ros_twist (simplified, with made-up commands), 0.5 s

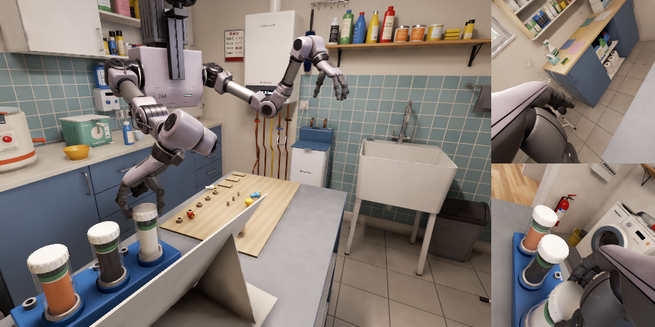R 634 -348 184, 0 0 -100, -43 -90 0, 50, tips 15 11 124, 23 76 125, 5 76 126, -12 43 55, -28 40 51. L 593 424 424, 0 0 -100, -100 0 0, 96, tips 15 12 123, 26 -105 124, 5 -106 125, -16 -106 122, -40 -102 103. Base. Camera 1208 -492 496, -74 59 -33, 62 78 1

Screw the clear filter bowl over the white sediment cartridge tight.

right_twist: {linear: {x: 0.002, y: 0.000, z: -0.002}, angular: {x: 0.00, y: 0.00, z: 0.55}}
right_gripper: {position: 0.056}
right_thumb: {thumb_x: -0.001, thumb_y: -0.026, thumb_z: 0.002}
right_index: {index_x: 0.000, index_y: 0.017, index_z: 0.002}
right_middle: {middle_x: 0.000, middle_y: 0.017, middle_z: 0.002}
right_ring: {ring_x: 0.000, ring_y: 0.000, ring_z: 0.000}
right_little: {little_x: 0.000, little_y: 0.000, little_z: 0.000}
left_twist: {linear: {x: 0.000, y: 0.000, z: 0.000}, angular: {x: 0.00, y: 0.00, z: 0.00}}
left_gripper: {position: 0.096}
left_thumb: {thumb_x: 0.000, thumb_y: 0.000, thumb_z: 0.000}
left_index: {index_x: 0.000, index_y: 0.000, index_z: 0.000}
left_middle: {middle_x: 0.000, middle_y: 0.000, middle_z: 0.000}
left_ring: {ring_x: 0.000, ring_y: 0.000, ring_z: 0.000}
left_little: {little_x: 0.000, little_y: 0.000, little_z: 0.000}
cmd_vel: {linear: {x: 0.000, y: 0.000}, angular: {z: 0.000}}
